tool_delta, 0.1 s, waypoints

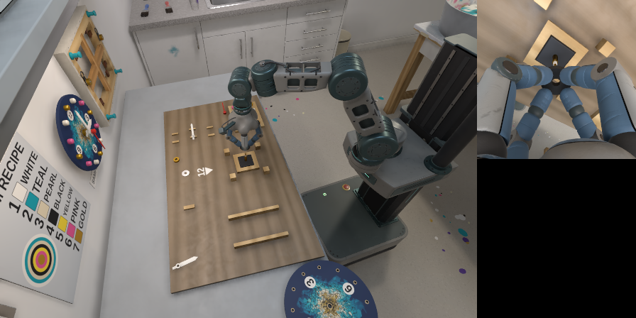R -21 708 654, 0 100 0, -4 0 100, 20, tips 0 -20 156, 19 0 156, 0 20 156, -20 0 156. Base. Camera 839, -5 77 63, 100 6 0

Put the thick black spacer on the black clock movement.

R500498543501500500485t500512494i482500490m500481489r518500490 B500500500
